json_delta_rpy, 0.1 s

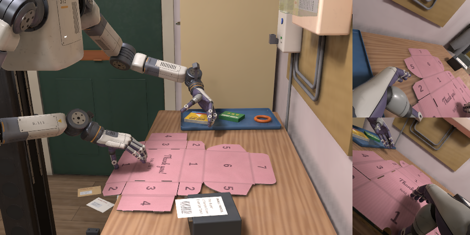R 289 -21 793, 28 12 -95, 95 13 29, 83, tips 14 -2 125, 21 96 125, 4 96 126, -12 97 122, -28 97 106. L 499 258 860, -38 -80 -46, -92 28 27, 96, tips 15 12 123, 21 -106 124, 4 -106 125, -13 -107 122, -28 -104 102. Base. Camera 565 -1085 1331, -10 94 -34, 99 10 -2

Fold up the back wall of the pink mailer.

{"right": {"position": {"x": -0.7, "y": -0.3, "z": -2.0}, "rotation": {"roll": 0.3, "pitch": -2.1, "yaw": -0.1}, "grip": 0.88}, "left": {"position": {"x": -1.4, "y": -3.8, "z": -1.8}, "rotation": {"roll": -3.0, "pitch": 2.2, "yaw": 0.3}}}
